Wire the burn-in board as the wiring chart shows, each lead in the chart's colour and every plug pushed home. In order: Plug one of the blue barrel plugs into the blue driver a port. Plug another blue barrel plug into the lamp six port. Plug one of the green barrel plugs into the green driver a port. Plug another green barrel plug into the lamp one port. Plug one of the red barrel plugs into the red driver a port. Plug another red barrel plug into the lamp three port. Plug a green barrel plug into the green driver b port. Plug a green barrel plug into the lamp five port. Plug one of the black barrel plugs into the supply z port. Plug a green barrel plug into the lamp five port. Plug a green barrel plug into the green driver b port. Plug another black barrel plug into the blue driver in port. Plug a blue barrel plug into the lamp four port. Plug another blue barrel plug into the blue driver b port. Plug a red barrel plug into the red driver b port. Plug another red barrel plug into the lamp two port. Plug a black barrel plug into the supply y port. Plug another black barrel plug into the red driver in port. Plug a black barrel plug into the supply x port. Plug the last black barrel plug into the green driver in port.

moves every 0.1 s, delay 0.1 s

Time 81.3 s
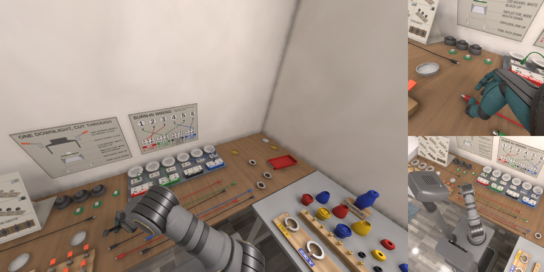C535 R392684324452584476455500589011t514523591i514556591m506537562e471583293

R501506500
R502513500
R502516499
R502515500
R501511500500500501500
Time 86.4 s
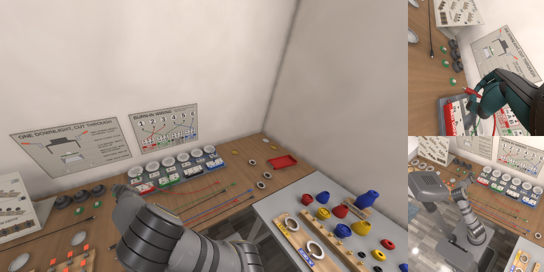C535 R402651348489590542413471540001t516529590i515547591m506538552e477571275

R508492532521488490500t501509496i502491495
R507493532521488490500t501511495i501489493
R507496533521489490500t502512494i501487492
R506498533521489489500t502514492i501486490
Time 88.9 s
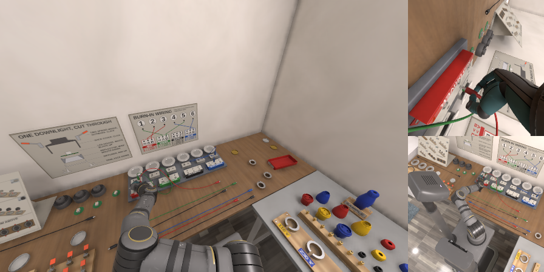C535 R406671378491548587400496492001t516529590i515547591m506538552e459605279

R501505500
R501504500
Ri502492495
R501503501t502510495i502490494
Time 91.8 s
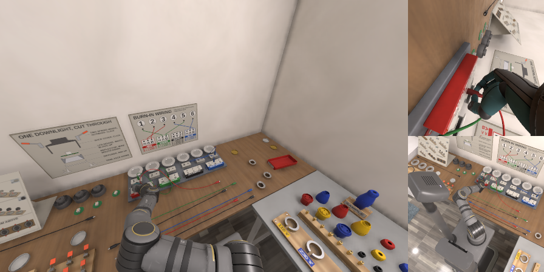C535 R406676378488554583401490492000t513530589i515547592m506538552e458606282

R501503500t503513493i503487491
R501502500t501503499i501496499
R501501501t500499500i500501500
R501499500t500499500
R505490496t500498500i499502500
R512480490t501498500i500502500
R527470488499502501500t500494500i499507499m500499502
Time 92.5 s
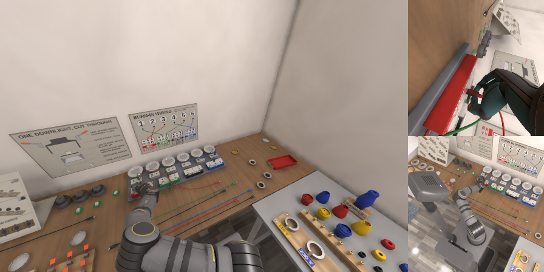C535 R406675377488554583401491492003t512528590i515550592m506538552e459605281

R542466490498505501500t501496501i499507499m500499505
R556468496496512502500i499504500
R564471502494517502500i500501500m500500505
R570477507492522502500t501500500i500499500m499500505e516465491
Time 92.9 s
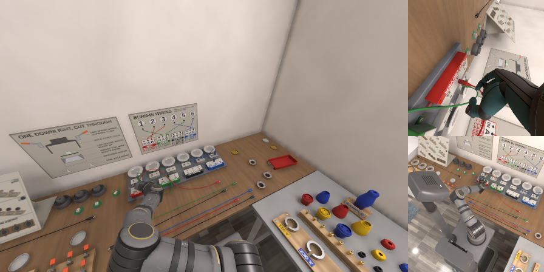C535 R416666374491555583401490497011t513523590i514557592m506537556e461594277

R573481510491524502500
R574485512491525503500m500500503
R575488514491525503500
R576491515491525503500m500500501
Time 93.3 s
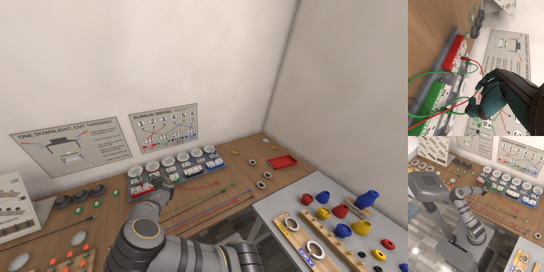C535 R438659376509562578403488521010t514523590i514556592m505537561e467583275

R576495515491525503500
R575497515491525503500
R575500516491525502500
R575503515491525502500
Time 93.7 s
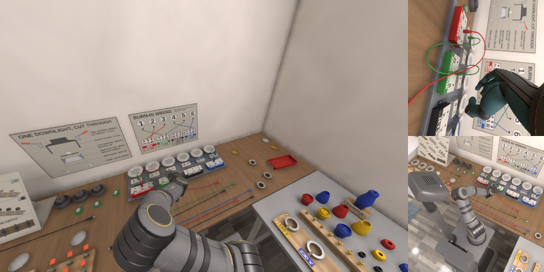C535 R462657380526570567412488546010t514523590i514556592m505537562e472576279

R575506515491524502500e515491526
R575509515491524503500
R573513515491524503500
R572518514491525503500
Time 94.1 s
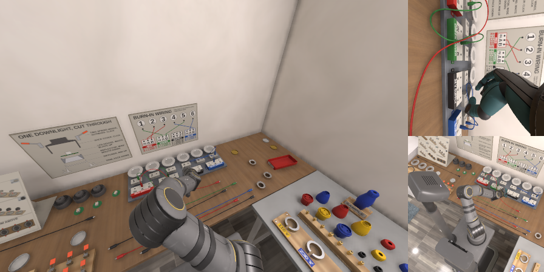C535 R486659384539576551428491569010t514523590i514556592m505537562e477572286

R570524513491525503500
R565532511492524502500
R559538510492522502500
R546541507
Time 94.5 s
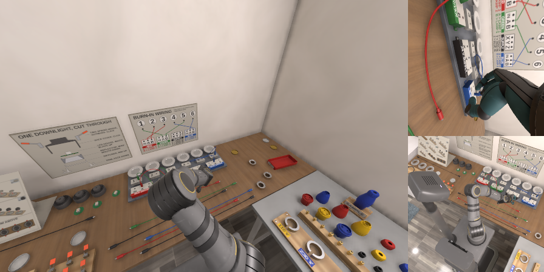C535 R508666388548582532449496586010t514523590i514556592m505537562e482573298

R532540505497509501500
R519535502
R510528501
R505518501
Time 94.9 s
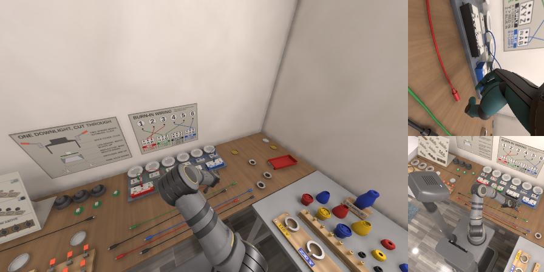C535 R522680385551583522460500592010t514523590i514556592m505537562e484583305

hold
hold
hold
R500500500
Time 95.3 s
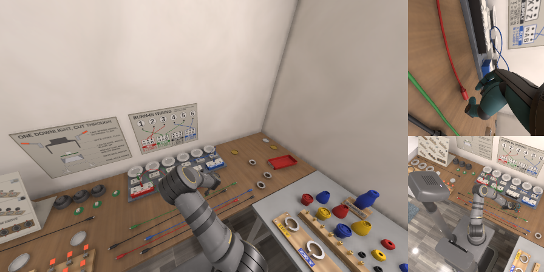C535 R521683389551583521461500592010t514523590i514556592m505537562e481585311

hold
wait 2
R500506499500499501500
R499512498500498501500
R500516498
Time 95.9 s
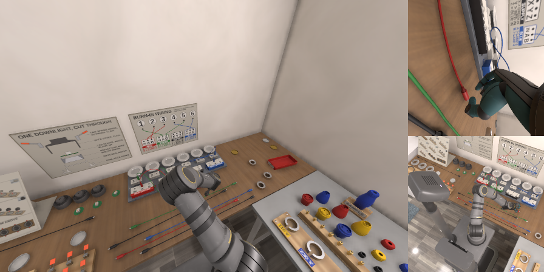C535 R521684389550584522460500592010t514523590i514556592m505537562e481585312

R500515499
R500512500499499500500
R500510500
hold
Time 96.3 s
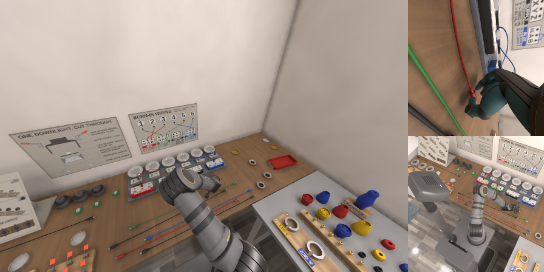C535 R521688389550584522459500591010t514523590i514556592m505537562e480589313

hold
R501502500
R501502500500500500500
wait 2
Rt500502501i500498501
Rt500504501i500496501
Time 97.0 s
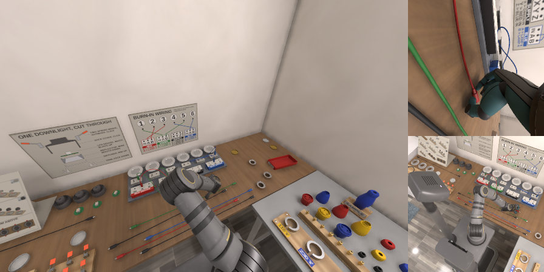C535 R521689389549584522459500591010t514523590i514556591m505537562e480590314

hold
Rt501503500i501495500
Ri501495500
Rt501502500i501495500
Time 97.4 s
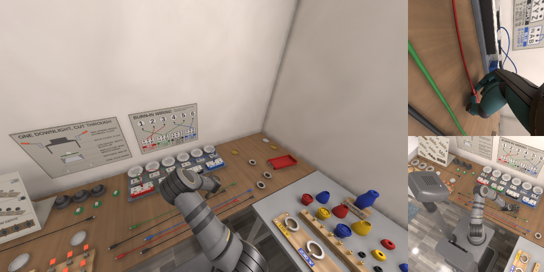C535 R521689389549584523459500591005t514527591i515553592m505537562e480590314

Rt500497500i500495500
Ri500495500
Rt501501499i501498499
R501502499t502510495i502492495m500500498
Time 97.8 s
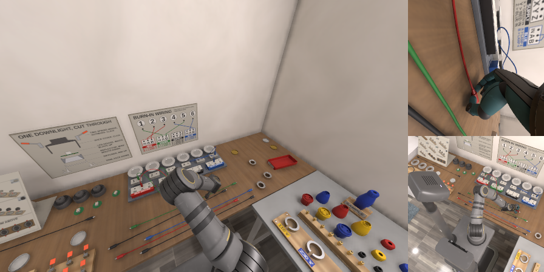C535 R521689389549584523459500591004t514526591i515548591m505537562e480590314

Rt503517491i503487491m500500497
Rt502517491i502486491
Ri503485491m500500497
R501497500
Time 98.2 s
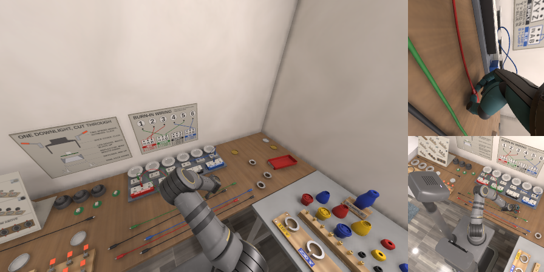C535 R521689389549584522459500591001t514528590i516548590m505537559e480590314

R501492500m500500497
R501484500t503517490
R500478500t502513493i502488493m500500497e504483491
R500473500t502509495i502492495
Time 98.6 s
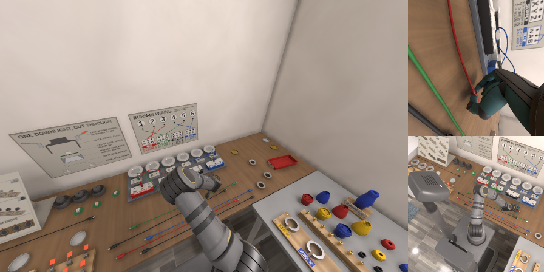C535 R521687389550584522459500591001t514528590i515548591m505537556e480588313

R500472500t501507496i501493496m500500498
R501477500m500501498
Rt501507497
hold
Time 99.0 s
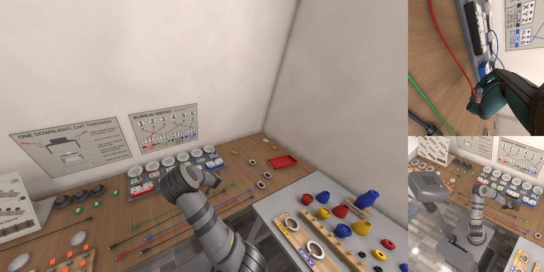C535 R521679389550584522459500591002t514528590i516547591m505537553e482581310

hold
hold
hold
R498489501501503506500
R496478502501506513500
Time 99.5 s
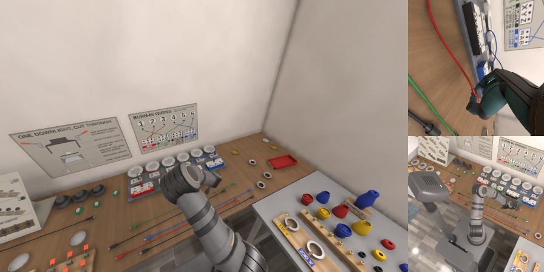C535 R521678389550584522459500591002t514528590i515547591m505538553e483580309

R491468503502509519500
R485465504502510522500
R479466505503511523500
R474468506503511523500
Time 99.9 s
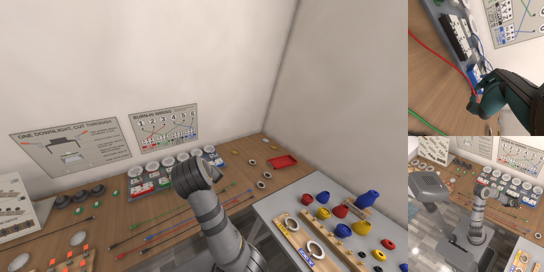C535 R519671386535592520468491594002t514528590i515547591m505538553e494572303

R470472507503511523500
R468475508502511524500
R466478509502511524500
R465480509502511524500t502509496
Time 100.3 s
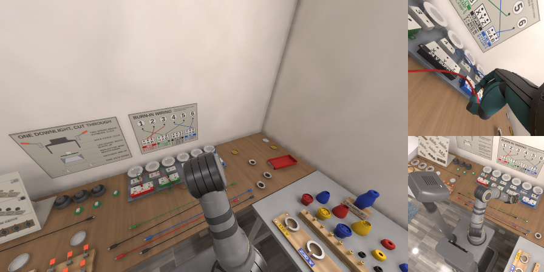C535 R507661392513597520483482597002t514528590i515547591m505538553e500564303

R463482509503511524500t502511495i502491495
R462484510503511524500t502512494i502489493
R462486511503511524500t502514493i502488492
R462488511503511524500t502515492i501486491
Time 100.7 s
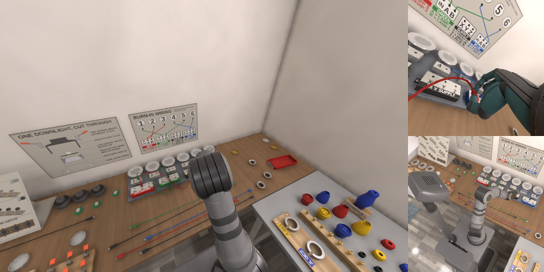C535 R495655395491597523500477597001t515528590i517547591m505538553e502562302

R461489511503511524500t503517490i502485489
R461491511502511524500
R461492512502511524500t503518490i503483489
R461492513502512524500
